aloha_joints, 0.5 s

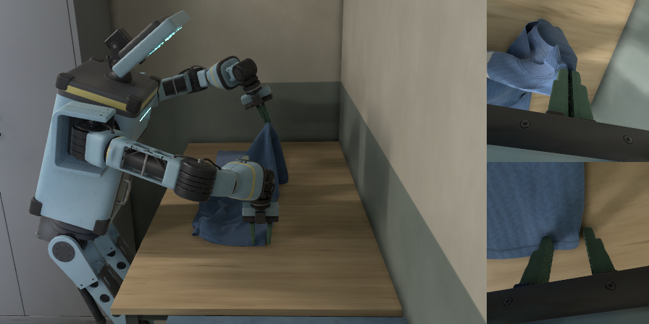R joints 98 27 -102 86 80 -73 -27, 510 -132 19, 0 0 -100, 100 -2 0, 38. L joints 110 59 -76 108 78 -88 -43, 537 314 288, 39 -1 -92, 92 -1 39, 3. Torso joints 458. Base. Camera 529 -1630 831, -4 94 -34, 100 3 -3
[1.924, 1.035, -1.320, 1.889, 1.362, -1.539, -0.754, 0.02, 1.710, 0.467, -1.774, 1.503, 1.395, -1.267, -0.465, 0.35, 0.458, 0.000, 0.000, 0.000]

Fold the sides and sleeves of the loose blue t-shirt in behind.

[1.925, 1.034, -1.320, 1.887, 1.362, -1.539, -0.755, 0.02, 1.698, 0.461, -1.777, 1.489, 1.388, -1.257, -0.471, 0.35, 0.458, 0.000, 0.000, 0.000]
